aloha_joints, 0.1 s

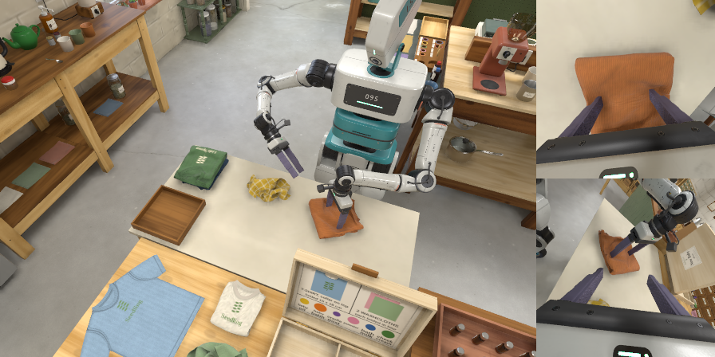R joints -24 55 13 127 -80 57 -97, 368 -196 947, 35 78 -53, 82 2 58, 100. L joints 51 8 -67 88 -130 101 16, 428 1 824, 0 0 -100, -77 -63 0, 105. Torso joints 398. Base. Camera 1276 68 2018, -59 -26 -76, -40 91 0
[0.894, 0.147, -1.161, 1.527, -2.269, 1.768, 0.280, 0.82, -0.422, 0.962, 0.227, 2.211, -1.398, 0.987, -1.688, 0.78, 0.398, 0.000, 0.000, 0.000]

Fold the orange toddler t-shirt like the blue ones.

[0.892, 0.159, -1.176, 1.548, -2.263, 1.763, 0.463, 0.82, -0.421, 0.962, 0.226, 2.210, -1.398, 0.987, -1.687, 0.78, 0.398, 0.000, 0.000, 0.000]
